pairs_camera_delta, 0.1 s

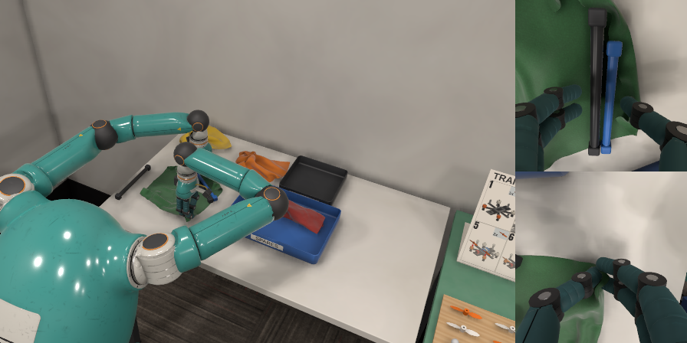R -218 131 1581, -5 77 63, -44 55 -71, 0, tips 0 -7 146, 12 3 147, -12 4 148. L -200 20 1727, -4 77 64, 87 -29 40, 41, tips 0 29 146, 12 -29 147, -12 -28 147. Base. Camera 1163, 5 -77 -64

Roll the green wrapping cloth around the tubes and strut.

R: position x=+0 y=+0 z=+0 thumb thumb_x=+0 thumb_y=+27 thumb_z=-17 index index_x=+0 index_y=-21 index_z=-11 middle middle_x=+0 middle_y=-24 middle_z=-13 | L: position x=+1 y=+10 z=+6 rotation rx=+0.1 ry=-0.4 rz=-0.3 grip=-1 thumb thumb_x=+0 thumb_y=-1 thumb_z=+0 index index_x=+0 index_y=+0 index_z=+0 middle middle_x=+0 middle_y=+0 middle_z=+0 | base forward=+0 left=+0 turn_left=+0.0
